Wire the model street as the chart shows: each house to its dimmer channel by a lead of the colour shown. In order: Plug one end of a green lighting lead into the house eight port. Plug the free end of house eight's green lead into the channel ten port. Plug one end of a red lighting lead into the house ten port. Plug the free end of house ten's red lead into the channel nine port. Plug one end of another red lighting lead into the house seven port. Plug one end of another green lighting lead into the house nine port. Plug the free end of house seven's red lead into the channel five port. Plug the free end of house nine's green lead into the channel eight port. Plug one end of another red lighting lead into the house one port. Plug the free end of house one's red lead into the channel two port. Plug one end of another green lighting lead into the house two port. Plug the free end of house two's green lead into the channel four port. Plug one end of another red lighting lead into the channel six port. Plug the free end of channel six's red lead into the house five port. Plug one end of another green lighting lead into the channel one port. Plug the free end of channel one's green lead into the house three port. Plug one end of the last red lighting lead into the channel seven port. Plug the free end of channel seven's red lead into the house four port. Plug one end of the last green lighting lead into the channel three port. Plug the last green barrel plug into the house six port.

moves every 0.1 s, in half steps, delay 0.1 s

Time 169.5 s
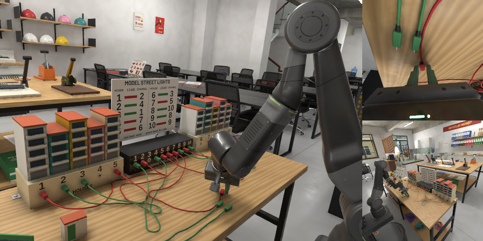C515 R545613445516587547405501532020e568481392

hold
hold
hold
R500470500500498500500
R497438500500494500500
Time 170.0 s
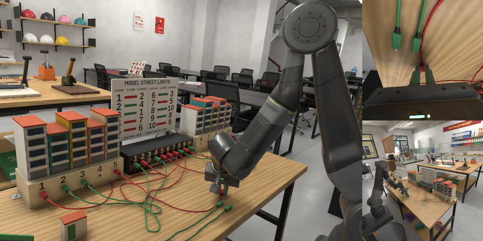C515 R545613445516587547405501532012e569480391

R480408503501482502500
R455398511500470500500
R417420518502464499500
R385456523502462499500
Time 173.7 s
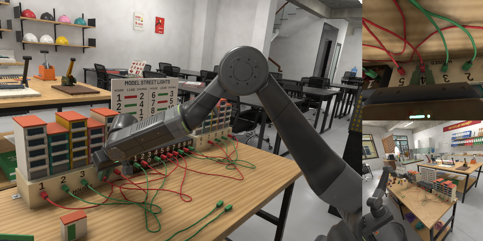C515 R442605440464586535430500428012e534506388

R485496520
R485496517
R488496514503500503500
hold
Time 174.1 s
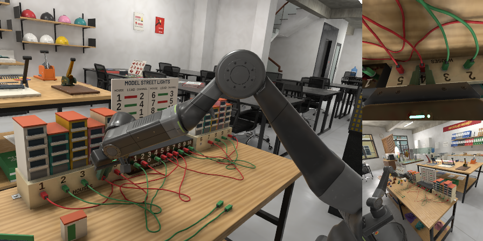C515 R441605441465587534430500428012e533507389

hold
R497498505
R504498499504500505510
R506498498503500503508
hold
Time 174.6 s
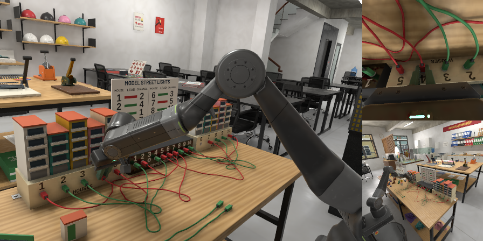C515 R441605441464586535430500428012e534506389

R506496501
hold
hold
R504494499
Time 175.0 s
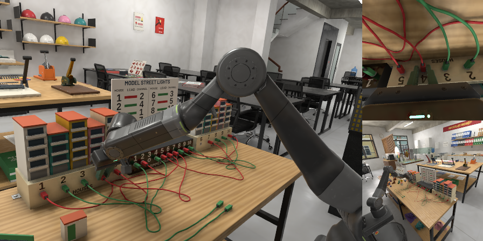C515 R441605441464586535430500428020e534506389

R509474492
R523452484500504500500
R554434477500522500500
R585430475500540500500
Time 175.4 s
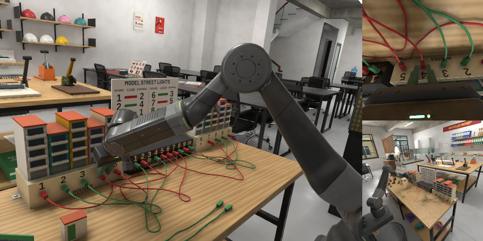C515 R444598439465586537428500430020e540499386

R611454478500550500500
R628482484500556500500
R635500486499558498500
R637502485499556498500
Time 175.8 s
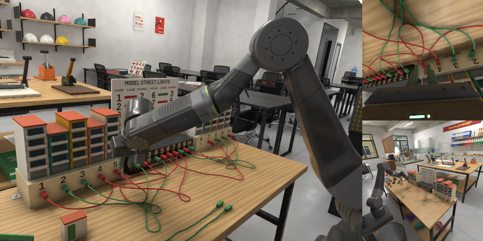C515 R465591435478586546410500457020e550490382

R638504484499556498500
R641506484500558500500
R640506485500558500500
R638506484499558498500
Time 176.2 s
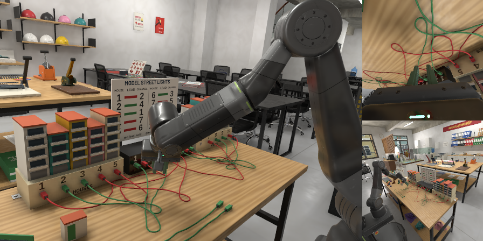C515 R497592431500586551400499502020e564481378

R637508482499558498500
R635514479499556498500
R621520482499552498500
R604524486499544498500
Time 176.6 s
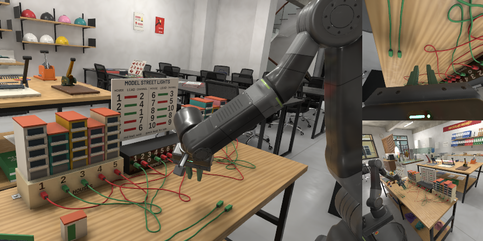C515 R522593428518587547407499537020e571478377

R574522490499532498500
R545514492500520500500
R522506495
R512502498
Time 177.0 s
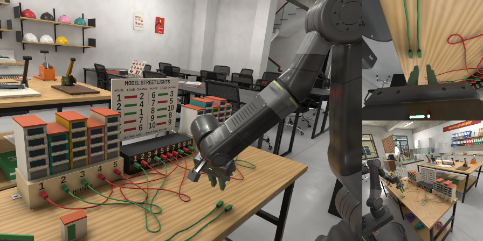C515 R538598425529587541419500559020e574476377

hold
hold
hold
R502500499500502500500
R502504499
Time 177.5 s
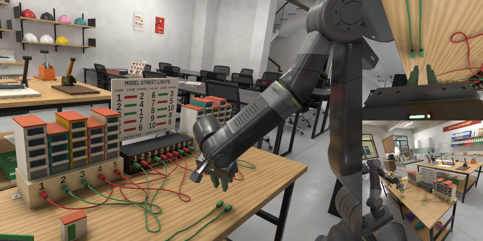C515 R539598425529587540419500559020e574476377

R504524505
R506546508
R506558508
R505556503500502500500
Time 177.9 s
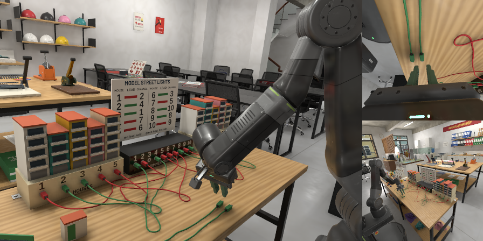C515 R540605426530587540420500560020e570478379

R504544502
R503528500498500501500
R502514499
hold
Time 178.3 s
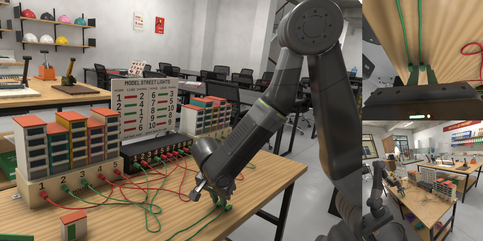C515 R540613426530587540420500560020e562482381

R500500500500500500500
R502498499500500500480
hold
R503498500
hold
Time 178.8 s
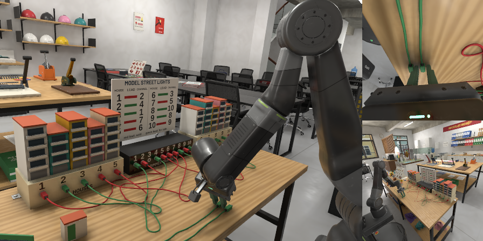C515 R540613426530587539420500560015e561483381

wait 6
R500500500
hold
R500500500
hold
hold
R500474500500498500500
R497444503500492500500
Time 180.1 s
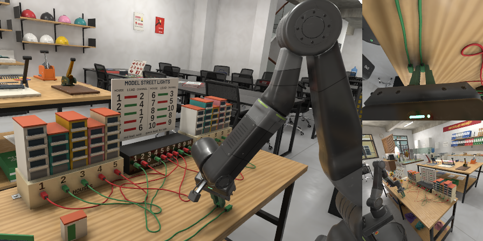C515 R540613426530587540420500560012e561483381

R481416518500470500500
R459408538500448500500
R432432562500436500500
R411464581503432500500
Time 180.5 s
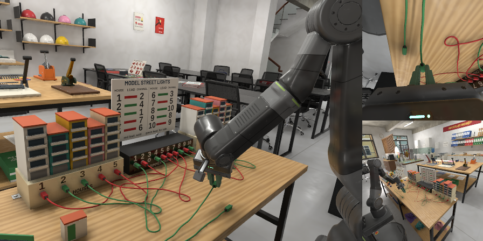C515 R531595434516587547405500531012e576476380

R396488591503430500500
R393496591501428502500
R395500590501428502500
R396502588501430502500
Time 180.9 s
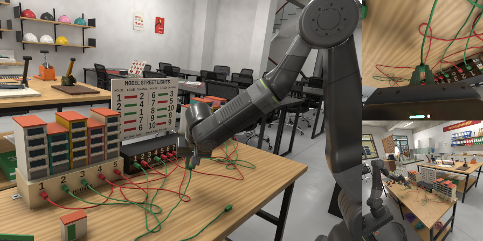C515 R512593450494587549401501486012e572478386

R400508583501434502500
R406516578501436502500
R420532567501442502500
R437550553500452503500
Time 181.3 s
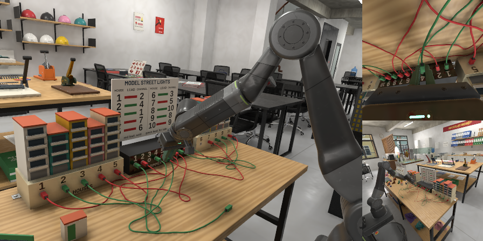C515 R490597469469586540421501438012e561487400

R456550535500470503500
R473536524
R487518513
R495508507500500500500
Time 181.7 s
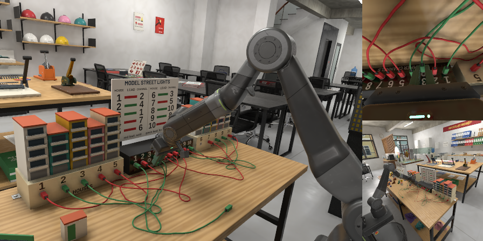C515 R483605475464586535430500428012e554494406

R498502501
hold
hold
hold
R497496505497500497500
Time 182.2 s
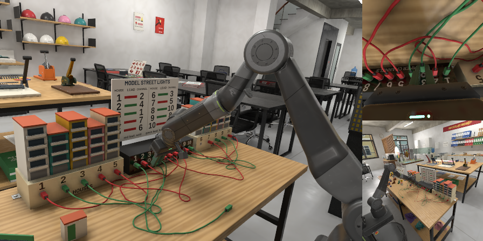C515 R482606476464586535430500428012e554494407

R490494510496500495500
R489496512496500495500
R490498510
R489498512
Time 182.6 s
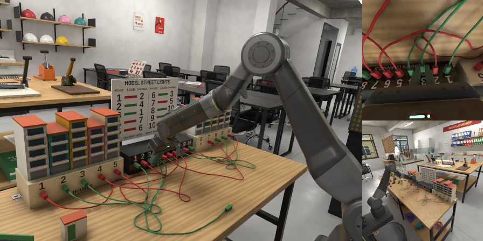C515 R480605478466588533430500428012e552496408

R487498513
R487500516
R484500518
R486500514
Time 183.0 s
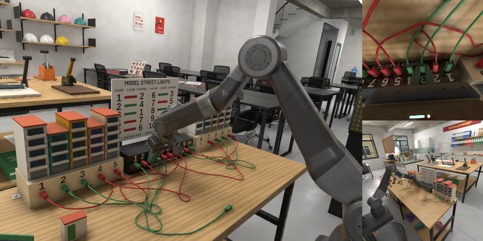C515 R478605479467589532430500428012e551498409

R486500514
hold
hold
R495500507
R503500497504500505510
